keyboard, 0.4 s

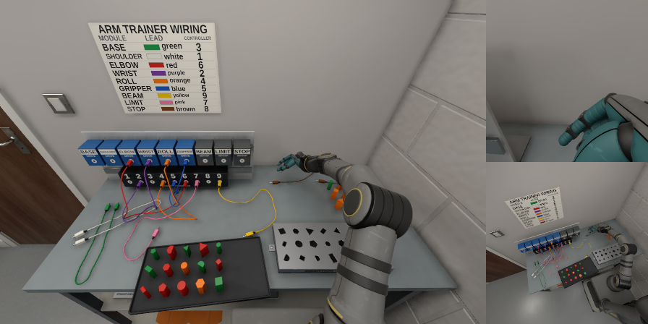R 157 540 627, -77 63 9, 18 8 98, 14, tips 13 21 105, 13 58 106, 5 37 62. Base. Camera 667, 0 63 77, 100 0 0

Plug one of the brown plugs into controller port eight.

> d27 f64 w29 i4 q8 x1
